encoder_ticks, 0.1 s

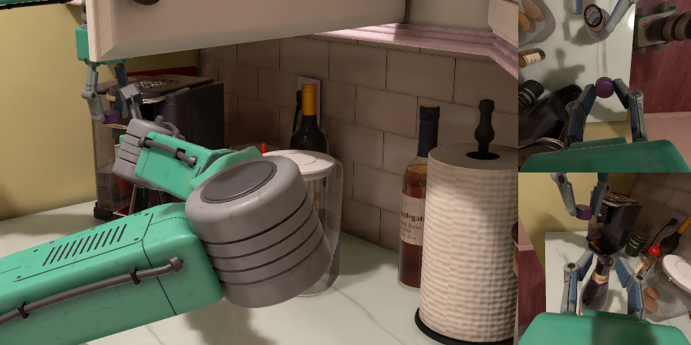R joints 123 53 73 131 -133 -20 -113, 473 -74 265, 55 80 -23, 82 -57 0, 38. L joints 137 6 70 69 138 96 149, 477 23 310, 0 0 -100, -100 -3 0, 30. Torso joints 274. Base. Camera -184 -992 560, 67 69 -28, 71 -70 -1
3446,2650,2880,3537,532,1819,764,38,3607,2113,2845,2838,3615,3136,3748,30,274,0,0,2048

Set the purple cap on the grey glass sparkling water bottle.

3426,2648,2883,3540,510,1811,768,78,3607,2112,2845,2837,3615,3136,3748,20,273,0,0,2048
